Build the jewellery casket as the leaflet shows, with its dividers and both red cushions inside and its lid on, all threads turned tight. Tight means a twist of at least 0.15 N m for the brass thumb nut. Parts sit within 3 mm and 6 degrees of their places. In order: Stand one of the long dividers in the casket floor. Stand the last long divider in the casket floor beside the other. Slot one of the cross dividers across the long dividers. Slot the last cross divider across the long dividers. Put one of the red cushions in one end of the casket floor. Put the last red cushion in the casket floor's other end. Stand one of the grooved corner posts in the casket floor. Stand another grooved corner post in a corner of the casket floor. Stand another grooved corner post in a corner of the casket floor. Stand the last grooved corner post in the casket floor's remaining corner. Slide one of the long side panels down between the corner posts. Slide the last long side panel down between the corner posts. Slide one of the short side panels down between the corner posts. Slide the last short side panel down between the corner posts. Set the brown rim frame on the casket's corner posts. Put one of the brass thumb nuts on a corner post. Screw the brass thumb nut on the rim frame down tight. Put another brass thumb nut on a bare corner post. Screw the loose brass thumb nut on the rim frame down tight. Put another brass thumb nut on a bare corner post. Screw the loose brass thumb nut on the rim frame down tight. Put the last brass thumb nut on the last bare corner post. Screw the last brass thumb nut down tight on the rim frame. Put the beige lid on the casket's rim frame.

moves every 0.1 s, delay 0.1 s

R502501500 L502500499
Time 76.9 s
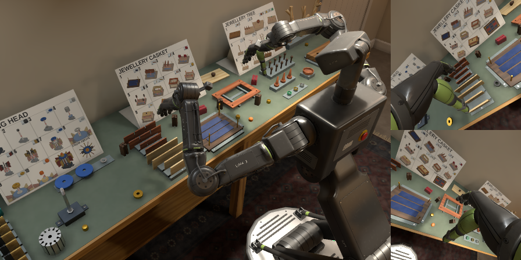C542 R556707571500600499440500580096t515488623i521606624m504606625r487607622l472604602e634672594 L476726512499600499559500419096t515512623i521394624m504394625r487393622l472396602e500722431

R502498500 L502498499
R502491500e499489499 L501491500e499490501
R501482500e499480499 L501482500e500481501
R501477500e499475499 L501477500e500476501
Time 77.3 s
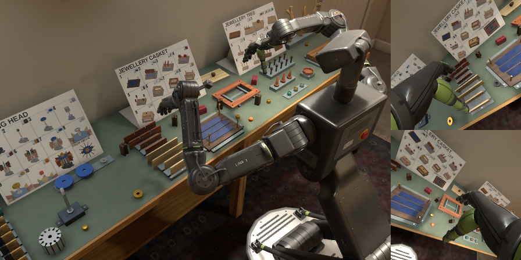C542 R555701572500600499440500580096t515488623i521606624m504606625r487607622l472604602e634668594 L475720512500600500559500419096t515512623i521394624m504394625r487393622l472396602e500718431

R502479500e499476499 L502479500e500477500
R502483499e499480499 L502483500e500480499
R502491499e499488499 L502491499e500488499
L502498499
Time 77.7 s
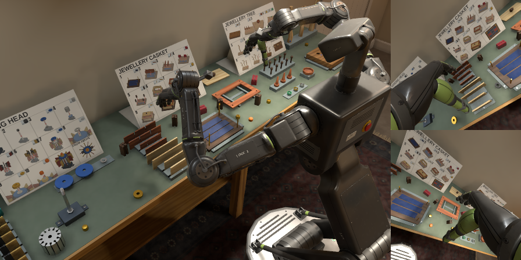C542 R556695571500600499440500580096t515488623i521606624m504606625r487607622l472604602e634660594 L476714512500600499559500419096t515512623i521394624m504394625r487393622l472396602e500710431

hold
hold
hold
B500502501
B501509504
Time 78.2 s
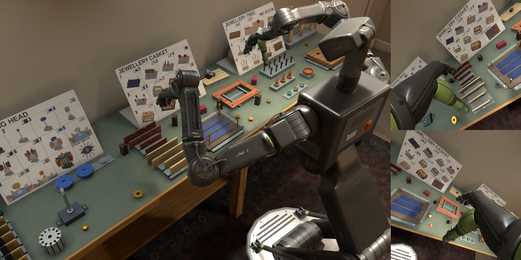C542 R556695571500600499440500580096t515488623i521606624m504606625r487607622l472604602e634660594 L476714512500600499559500419096t515512623i521394624m504394625r487393622l472396602e500711431

B502521510
B502534515
R495501496 B503543519
B503548521
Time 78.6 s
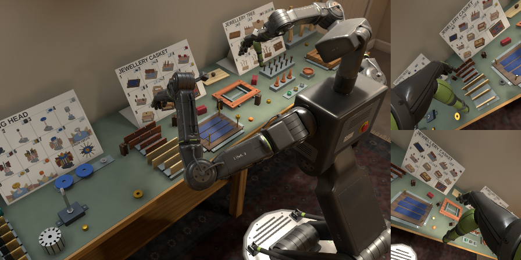C542 R545695564499600499438500578096t515488623i521606624m504606625r487607622l472604602e618660587 L467714502499600499562500421096t515512623i521394624m504394625r487393622l472396602e492711419

B503547521
B503542518
B502532515
B501518509
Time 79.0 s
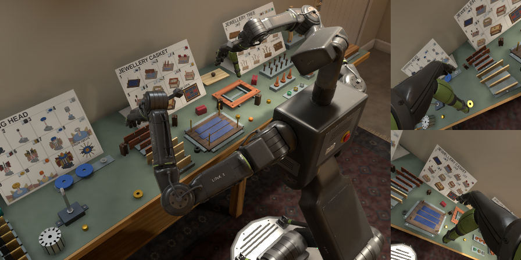C542 R522695547500600500433500574096t515488623i521606624m504606625r487607622l472604602e599660578 L449715480500600500566500425096t515512623i521394624m504394625r487393622l472396602e480711402

hold
hold
hold
hold
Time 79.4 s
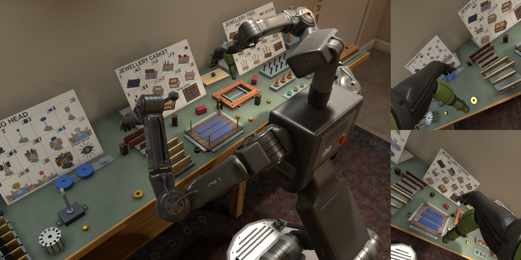C542 R521695547500600499432500574096t515488623i521606624m504606625r487607622l472604602e597660577 L448714479499600499567500426096t515512623i521394624m504394625r487393622l472396602e480711401

hold
hold
hold
hold
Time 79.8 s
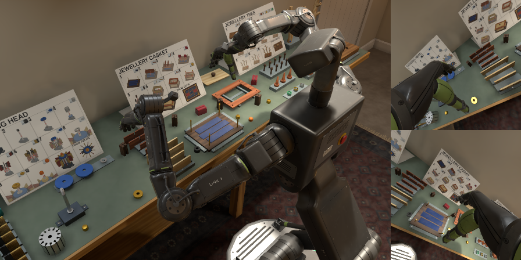C542 R520695545500600500432500574096t515488623i521606624m504606625r487607622l472604602e596660577 L447714478500600499567500426096t515512623i521394624m504394625r487393622l472396602e480711400

hold
hold
hold
R501502498499500500500
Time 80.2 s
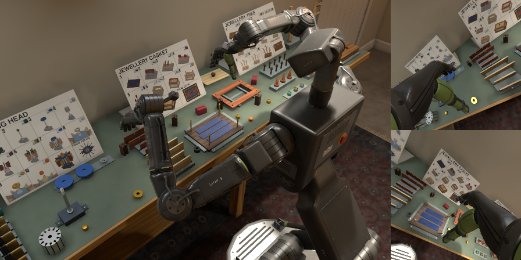C542 R521695546500600499432500574096t515488623i521606624m504606625r487607622l472604602e597660577 L447714478500600499567500426096t515512623i521394624m504394625r487393622l472396602e480711401

R502504496496500500500
R503507494492500501500e503503503
R503509491488500501500e505505505
R504510488484500501500e506507507
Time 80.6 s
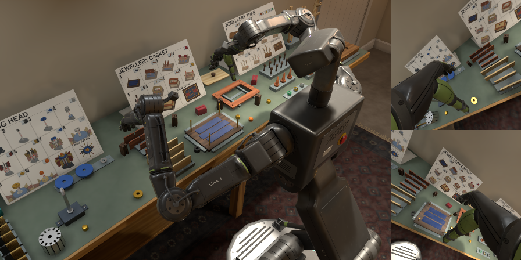C542 R521697543500600491432506573096t515488623i521606624m504606625r487607622l472604602e598662578 L447714478500600499567500426096t515512623i521394624m504394625r487393622l472396602e480711401

R504510484479500501500e507510509
R505509480476501502500e509512510
R506508477472502502500e512514511
R508503475468504501500e513516511
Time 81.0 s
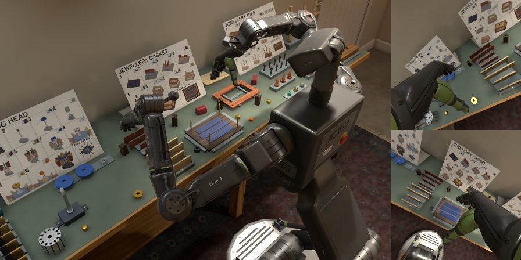C542 R522701533497589455433532567096t515488623i521606624m504606625r487607622l472604602e602667583 L447714478500600499567500426096t515512623i521394624m504394625r487393622l472396602e480711400

R508498475465506500500e514518512
R508492475462508500500e516519512
R507484477458510499500e518521512
R507477482454512498500e520523511
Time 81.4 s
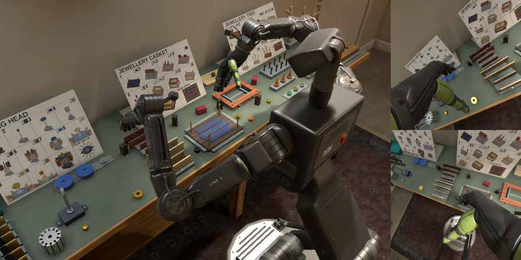C542 R525697522492558419439562550096t515488623i521606624m504606625r487607622l472604602e609676588 L447714478500600499567500426096t515512623i521394624m504394625r487393622l472396602e480711401

R506469490452514497500e524524511
R504463500450516495500e525524509
R502460512447518493500e528526508
R500460527445519491500e529527506
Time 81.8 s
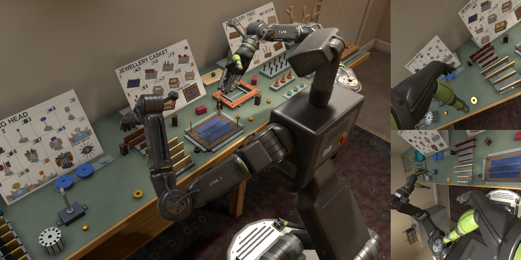C542 R525677520469483407454589499096t515488623i521606624m504606625r487607622l472604602e620687592 L447714478500600499567500426096t515512623i521394624m504394625r487393622l472396602e480711400

R498462542444520489500e531524504
R497470556443522487500e533524502
R498480569442523486500e533522500
R501494578441523485500e534520497
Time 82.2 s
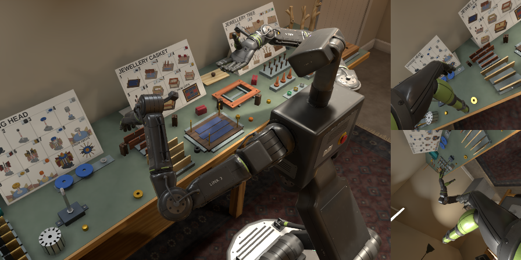C542 R522663540440436452461576449096t515488623i521606624m504606625r487607622l472604602e634697593 L447714478500600499567500426096t515512623i521394624m504394625r487393622l472396602e480710400

R505509584441523484500e536518495
R511524585443523483500
R517538581445523483500
R523549572447522484500
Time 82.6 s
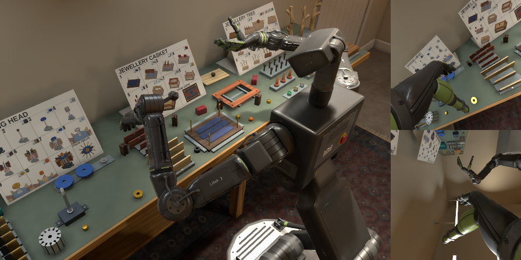C542 R523669579420448532450527418096t515488623i521606624m504606625r487607622l472604602e649703590 L447714478500600499567500426096t515512623i521394624m504394625r487393622l472396602e480711400

R529556561449521484500e529507489
R533560549452520484500e527504489
R536561535455519484500e524501489
R538558523459517485500e524500488
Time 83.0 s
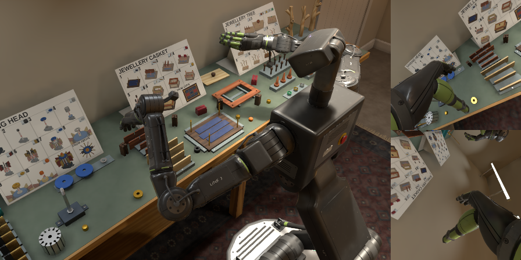C542 R538699607435518574424482438096t515488623i521606624m504606625r487607622l472604602e662706586 L447714478500600499567500426096t515512623i521394624m504394625r487393622l472396602e480711401

R538555512462515486500e520498489
R538551502464514486500e518497490
R537546494466512486500e517499490
R535538488469510486500e515496491
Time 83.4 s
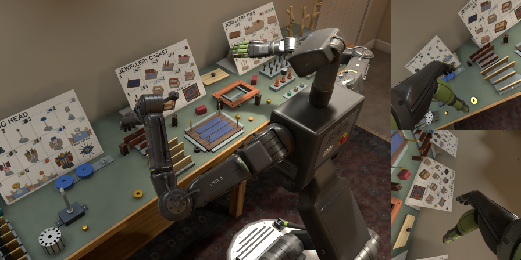C542 R553721610457563565410474465096t515488623i521606624m504606625r487607622l472604602e671706581 L447714478500600499567500426096t515512623i521394624m504394625r487393622l472396602e480711401

R534533483472508487500e513495491
R531528480474507488500
R529523478477506488500
R526518478479505489500
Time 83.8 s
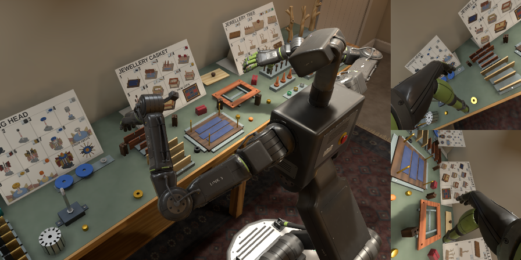C542 R570736600481592533402484487096t515488623i521606624m504606625r487607622l472604602e677703577 L447714478500600499567500426096t515512623i521394624m504394625r487393622l472396602e480710400

R523514479481504491500
R521511480484503492500
R518508482486502493500
R514506484488502494500
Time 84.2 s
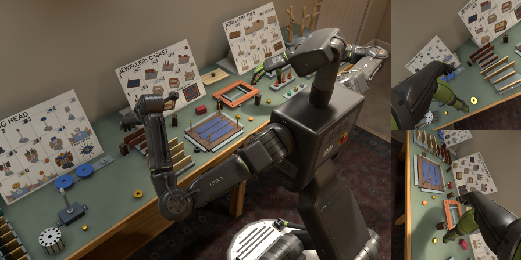C542 R579741591493599513400494494096t515488623i521606624m504606625r487607622l472604602e680700574 L447714478500600499567500426096t515512623i521394624m504394625r487393622l472396602e480710400

R511504488491502495500
R508503491494501496500
R505502495497500498500
hold
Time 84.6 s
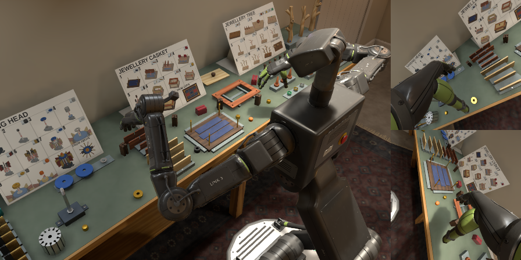C542 R583742586500600501400500497096t515488623i521606624m504606625r487607622l472604602e681699574 L447714478500600499567500426096t515512623i521394624m504394625r487393622l472396602e480710400

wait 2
R501501500
hold
Li501500500r500505501
Lm501500500r500528499l501515506
Li502500500m502500500r501560478l505546502
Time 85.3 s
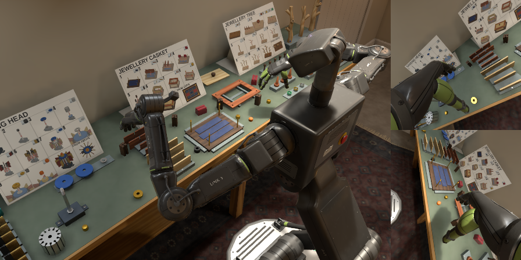C542 R583742586500600500400500496096t515488623i521606624m504606625r487607622l472604602e681699574 L447714478500600499567500426096t515512623i522395624m504394625r487403623l472399604e480710400

Lr502558452l507563477
Lr504533448l506546454
Lr502507467l503517460
Ll501500479
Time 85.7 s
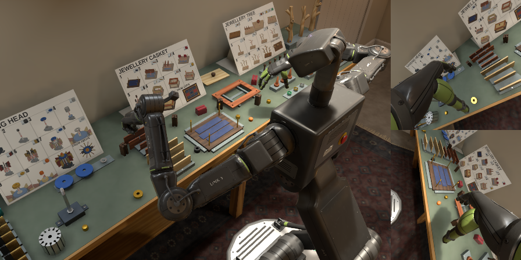C542 R584742586500600500400500496096t515488623i521606624m504606625r487607622l472604602e681699574 L447714478500600499567500426096t515512623i523394624m506394625r490460567l478461564e480710400

Lr500500498
R501504499 L500503502t500491501i500512501m500509500r500500499l501500497
R502511499 L500508509t500488501i500515501m500512500l500500498
R502518499 L498515518t500487501i501513500m500512500
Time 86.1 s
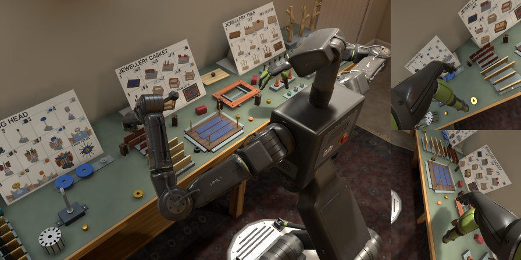C542 R584745585500600500400500496096t515488623i521606624m504606625r487607622l472604602e681699573 L447716481500600499567500426082t515502624i523408625m506404625r490460566l479461560e479712402

R503522499499500500500 L497521527t500488500i501511500m500512500
R503522499 L497525533500499500500t500487500i500512500m500512500
R503518500 L496528538t500488500i500512500m500512500
R502513499 L496530539501499500500t500488500i500512500m500512500
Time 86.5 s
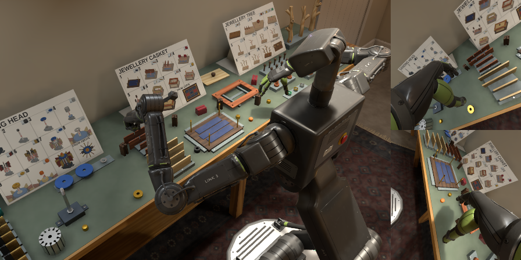C542 R585752585500600499400500496096t515488623i521606624m504606625r487607622l472604602e682699573 L445725494500600499568499426056t515489624i524420625m506417625r490460566l478461560e476720414

L496531540t500490500i500507500m500512500
L496530540500499501500t500491500i500505500m500507500
L496530540500498501500t500498500i500504500m500505500
L496530539t500497500i500503500m500503500
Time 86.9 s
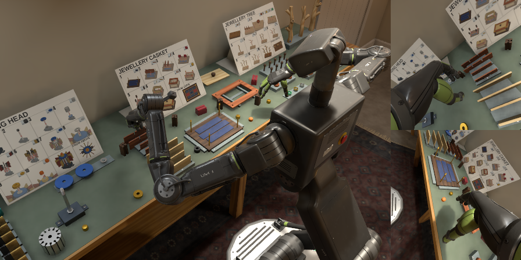C542 R585754585500600499400500496096t515488623i521606624m504606625r487607622l472604602e682699573 L443738511500600499569499428036t515479624i524429625m506428625r490460566l478461560e475728429

L496530539501499500500t500499500i500501500m500502500
L495530539t500498500i500501500r500500499l500500499
L495530539501499501500m500501500r499500500l501500500
L496529537t500498500r500500501
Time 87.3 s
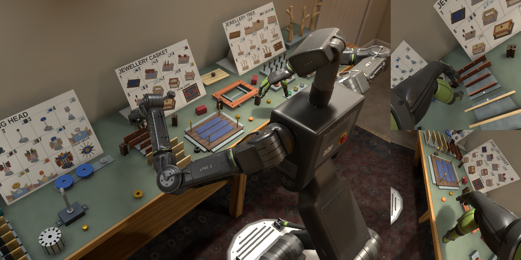C542 R585754585500600499400500496096t515488623i521606624m504606625r487607622l472604602e682699572 L440753531500600499570499429032t515477625i524431625m506430625r490460565l479461559e477733444

L496525533501499501500r500500501
L497522526t500499500i500499500
L498517517501499500500
L498512508
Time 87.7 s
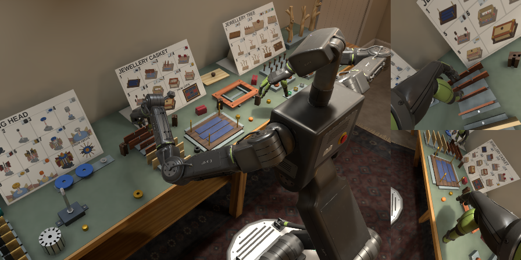C542 R585754585500600499400500496096t515488623i521606624m504606625r487607622l472604602e682699572 L439760541500600500571500429031t515476625i524430625m506430625r490460566l479461560e479736454

L499506502
L500502499
R500501499 L500500499
hold
hold
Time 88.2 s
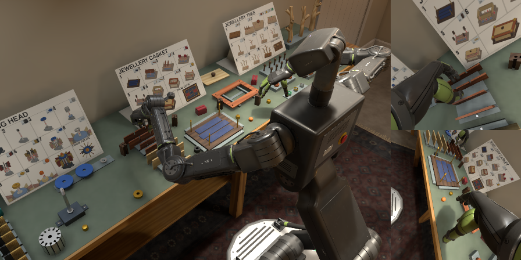C542 R585754585500600499400500496096t515488623i521606624m504606625r487607622l472604602e682699572 L439762542500600500571500429031t515476625i524430625m506430625r490460566l479461560e480736455

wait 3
R500501498 L500501498
hold
L500501498
hold
hold
L498505500t500495500i500505500m501505500
L496510501500499500500
L496514502t500495500i500505500m500505500
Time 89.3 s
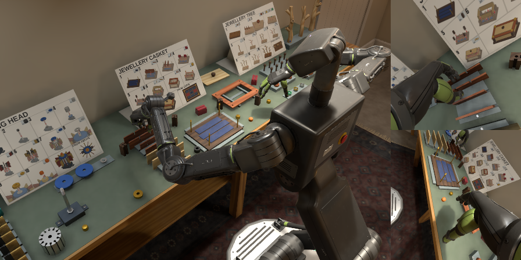C542 R585754585500600499400500496096t515488623i521606624m504606625r487607622l472604602e682699572 L438763542500600500571500430026t515474625i524432626m506433625r490460566l479461560e480737455

L496515502t500495500i500506500m500505500
L498515501t500496500i500505500m500505500
L499514499t500496500i500506500m500505500
L500512498t500495500i500506500m500505500
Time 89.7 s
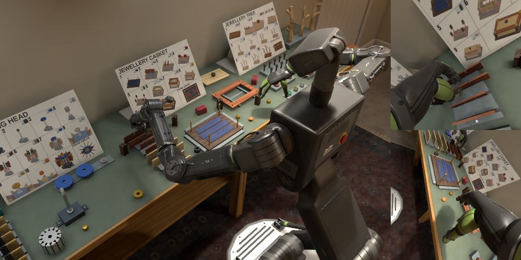C542 R585754585500600499400500496096t515488623i521606624m504606625r487607622l472604602e682699572 L437770543500600500571500430013t515468625i524440626m507440625r490460566l479461560e481738456

L500509498t500495500i500506500m500505500
Lt500495500i500506500m500506500
Lt500495500i500506500m500506500
Lt500499499i500502499m500501499
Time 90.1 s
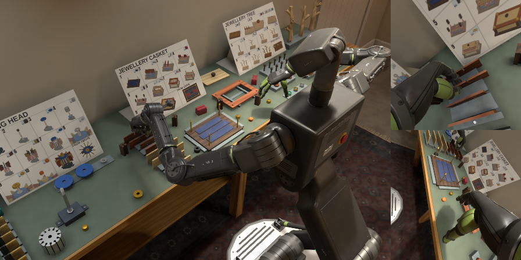C542 R585754585500600499400500496096t515488623i521606624m504606625r487607622l472604602e682699572 L437772543500600500572500430003t515464625i524446626m507445626r490460566l479461560e482739456

Lt500497499i499501499m500501499r500500499l500500499
Lr500500498l500500498
L500499499
L500490499r500500498
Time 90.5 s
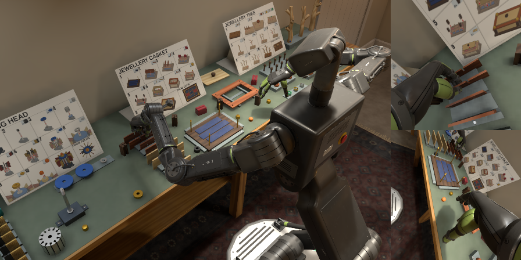C542 R585754585500600499400500496096t515488623i521606624m504606625r487607622l472604602e682699572 L437772543500600500571500430003t515463625i524446626m507445626r490460564l479461558e482739456

L500477499
L500464499
L501455500
L504450500499500499500
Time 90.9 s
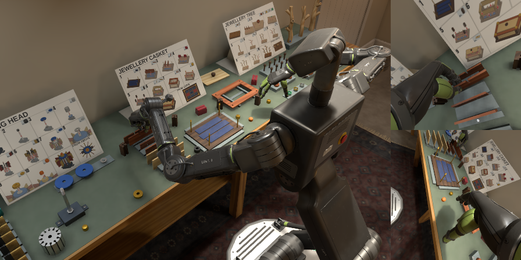C542 R585754585500600499400500496096t515488623i521606624m504606625r487607622l472604602e682699572 L437760543500600500572500430003t515463625i524446626m507445626r490460563l479461558e479734457

L511453501498500499500
L529471504497500498500e497487511
L546490506496500497500e502497511
L554500507496500497500
